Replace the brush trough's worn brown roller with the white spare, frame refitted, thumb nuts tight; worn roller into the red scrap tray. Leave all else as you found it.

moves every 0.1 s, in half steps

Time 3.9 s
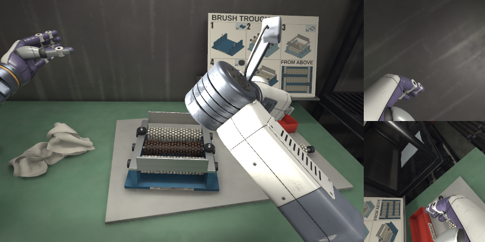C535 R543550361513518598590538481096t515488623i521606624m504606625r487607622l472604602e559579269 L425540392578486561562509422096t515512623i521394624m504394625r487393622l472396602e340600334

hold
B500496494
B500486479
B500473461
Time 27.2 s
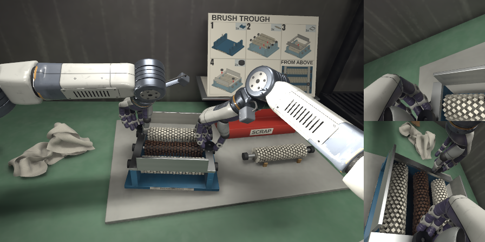C535 R522599368500600499408501538020t516530624i522564625m504566625r488560622l472562610e573559285 L473599387501600501558500419021t514471624i521436625m504435626r488442622l473440610e404551347

R502496506502448502500i498489496 L502496502500450502500
R502490506 L502490502498478502500t504480494i499508498
R502480506500500500500t499517494 L500482500498500502500
R502472504502512500500t499518494i499487496m501493497 L500474500498512500500
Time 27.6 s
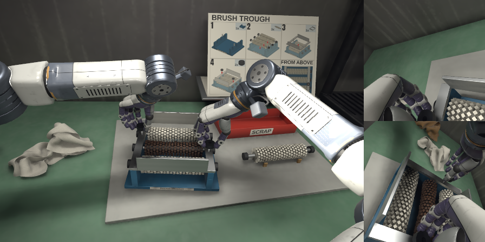C535 R522596368500600499403500525020t516530624i521565625m503566625r488560622l472562610e570560290 L473596387500600501569501427021t515471624i521435625m504435626r488442622l473440610e411551346

R502470504502524500500t499520493i499486496m501492497 L502474500498524500500t503481495
R502474504502532500500 L502478500498532500500t502483495
R500482502500528500500t500516495i499489497m501492497 L500486498498528502500i500508498e478486503
Rt501512497i499492498m501493498 L498492498500514500500t501485496m500508497e488488501
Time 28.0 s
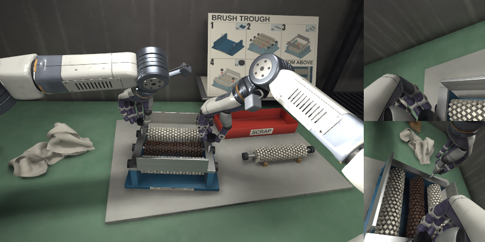C535 R522592368500600500409500542019t514530624i521564625m504566625r488560622l472562610e572558286 L473592387500600500555500416021t516471624i521435625m504436626r488442622l473440610e406548346

Rt501511497 Lt501486496i500507498
Rt501511497i500493498m500494498
R500500500t501510497 Lt500487496
R502500500500502500500t501509497i500494498 L498500498500502500500t500487497i499506499
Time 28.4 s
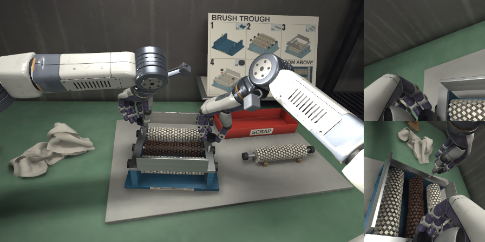C535 R522592368500600500409500542020t514529624i522563625m504566625r488560622l472562610e572558286 L473592387500600501554500416021t516472624i522435625m503436626r488442622l473440610e405547346

R508498502500510500500i499495498m501495498 L490500499500510500500
R516500507500522500500t502511497i499495498 L478500501498522500500t500486496i499507498
R529500515500538500500t502514496i499493498m501494498 L460504504498538500500t500487496i500506498
R541502520502552500500t503518495i499491498m500493498e511492471 L448512505500552500500t500489497i500505498m501507497
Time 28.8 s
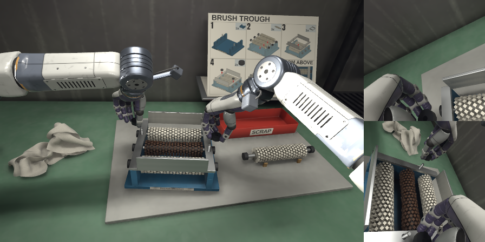C535 R527592371500600499419500559020t514529624i521563625m504566625r488560622l472562610e573558284 L467593387500600500537500407022t516472624i521435625m503436626r488442622l473440610e397547348

R547506522502562500500t503520494i499490497m500493497 L440532503500560500500
R549518522500564500500t503521493i499488496m500492497 L442552503500558500500t500487497i499506499
R547542522500560500500t503521492i499487495m501491496 L454574502500546500500t500484495i499507498m500508496e410542507
R543566522500554500500t503522492 L468586502500530500500t501482495i499508498e440544505
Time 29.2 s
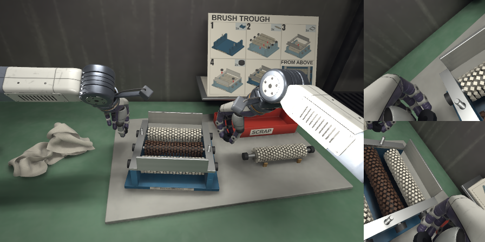C535 R536598375500600500451500587019t515530623i521563625m504566625r488560622l472562610e575558278 L457604388500600501502501400021t516472624i521435625m503436625r488442622l473440610e376553350

R531584516500538500500 L486588501498514500500e472542505
R520590509500524500500t502521493 L496580500m501509497e492540506
R508584504t502520494 L500560500t500482495e498528504
R502572500t502517495i499490497m501492497 L500544500
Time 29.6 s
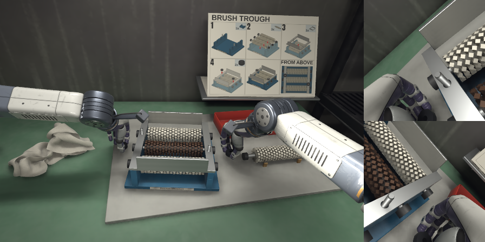C535 R540615377500600499464500593019t515530624i521563625m504566625r488560622l472562610e576562277 L456619388500600500498500400021t516471624i521435625m503436625r488442622l473440610e373561351

R498550498t501512497i500492498m501494498 L500524500
R500532498i500493498 L500512500t500485495
R500518500 Lt500486496i500507498m501509497
R500510500t501509498i499495499m500496499 Lt500491498i500505499m501506498
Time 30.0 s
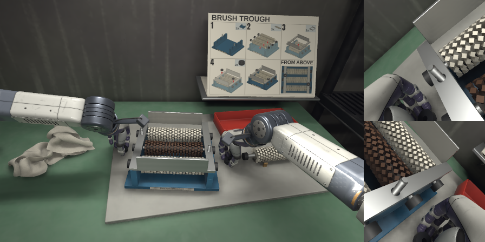C535 R540621377500600500464500593020t515529624i521563625m504566625r488560622l472562610e576565277 L456621388500600500498500400021t516472624i521435625m504436625r488442622l473440610e373562352

Rt500502500i499499500m500499500 L500500500t500497500i500501500m500501500
Rt500499500i500502500m500502500r500502500l500502500 Lt500501500i500498500m500498500r500498500l500498500
Rt500497500i500504500m500504500r500504500l500504500 Lt500503500i500496500m500496500r500496500l500496500
Rt500493500i500507500m500507500r500509500l500509500 L500500500t500506500i500493500m500493500r500491500l500491500
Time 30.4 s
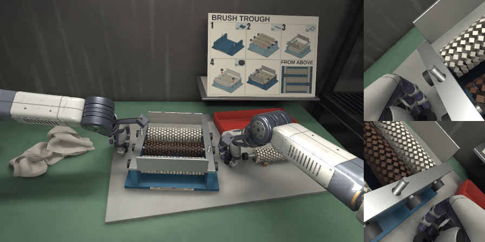C535 R539621376500600500464500593025t514526624i521566625m504569625r488563622l472565610e576565277 L456621388500600500498500400027t516474625i521432625m504433626r488439622l473437610e373562352

Rt501491500i500509500m500508500r500511500l500511500 Lt500509500i500491500m500491500r500486500l500489500
Rt501494500m500504500r500511500l501511500 Lt500506500i500495500m500494500r500489500l501490500
Lr500492500l500492500
Lt499500500
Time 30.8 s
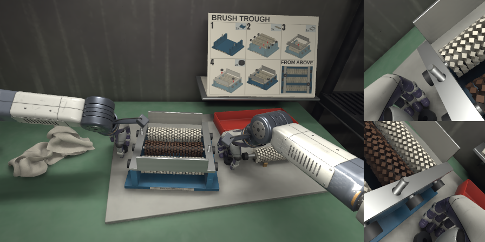C535 R539621376500600500464500593039t515520624i521574625m504574625r487574622l473577610e576565277 L456621388500600500498500400041t516481625i521426626m504426626r487426622l473425610e373562352

hold
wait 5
R498498500
hold
hold
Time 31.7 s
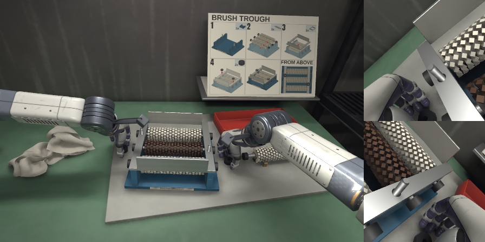C535 R539621377500600500464500593039t515519624i521574625m504574625r487575622l473577610e576565277 L456621388500600500498500400040t515481625i521426626m504426626r487425622l473424610e373562352

hold
R500488500 L500486500
R500472500t500495500i500505500m500505500r500505500l500505499 L500466500t500497500i500501500m500501500r500502500l500501499
R502446498502502500500 L500432500t500498500i500502500m500502500
R504426496504506502500m500505500e501478486 L502408498502502500500e498452492
